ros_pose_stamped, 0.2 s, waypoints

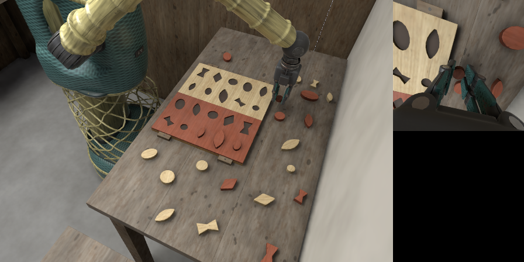R 816 55 58, 1 0 -100, 100 4 1, 24. Base. Camera 906 -813 852, -29 55 -78, 88 47 0
pose: {position: {x: 0.8161, y: 0.0553, z: 0.0576}, orientation: {x: 0.692, y: 0.722, z: 0.004, w: 0.003}}
gripper: {position: 0.0239}
base: {forward: 0.0000, left: 0.0000, turn_left: 0.000}

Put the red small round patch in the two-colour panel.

pose: {position: {x: 0.7828, y: 0.0200, z: 0.0682}, orientation: {x: 0.692, y: 0.722, z: 0.002, w: 0.002}}
gripper: {position: 0.0010}
base: {forward: 0.0002, left: 0.0000, turn_left: 0.000}
